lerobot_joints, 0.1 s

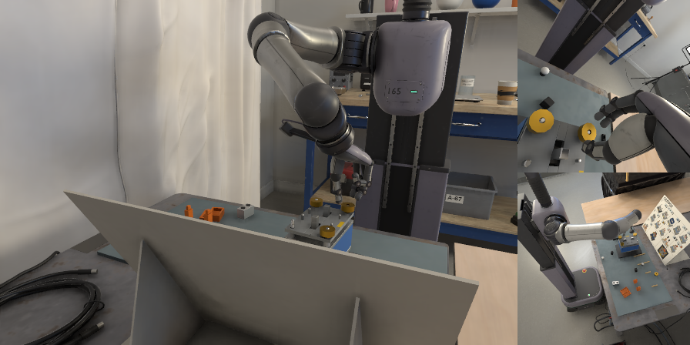R joints 101 27 58 82 142 76 68, 441 -46 891, 1 0 -100, -84 54 -1, 29, tips 12 19 105, 20 60 106, 6 60 105, -8 34 55. Torso joints 775. Base. Camera 1099 101 1146, -85 -43 -31, -45 89 0
{"j1.pos": 101.3, "j2.pos": 27.5, "j3.pos": 57.8, "j4.pos": 81.6, "j5.pos": 142.3, "j6.pos": 75.9, "j7.pos": 67.6, "grip.pos": 36, "thumb_x.pos": 12.3, "thumb_y.pos": 18.6, "thumb_z.pos": 104.8, "index_x.pos": 19.9, "index_y.pos": 60.4, "index_z.pos": 105.8, "middle_x.pos": 5.6, "middle_y.pos": 59.7, "middle_z.pos": 105.3, "ring_x.pos": -8.3, "ring_y.pos": 34.2, "ring_z.pos": 55.0, "t1.pos": 775.0, "forward.pos": 0.0, "left.pos": 0.0, "turn_left.pos": 0.0}

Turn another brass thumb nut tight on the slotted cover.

{"j1.pos": 99.6, "j2.pos": 17.4, "j3.pos": 58.8, "j4.pos": 74.2, "j5.pos": 134.7, "j6.pos": 92.1, "j7.pos": 44.1, "grip.pos": 36, "thumb_x.pos": 12.2, "thumb_y.pos": 18.6, "thumb_z.pos": 104.8, "index_x.pos": 19.6, "index_y.pos": 60.6, "index_z.pos": 105.8, "middle_x.pos": 5.1, "middle_y.pos": 59.6, "middle_z.pos": 105.3, "ring_x.pos": -8.3, "ring_y.pos": 34.2, "ring_z.pos": 54.5, "t1.pos": 775.0, "forward.pos": 0.0, "left.pos": 0.0, "turn_left.pos": 0.0}
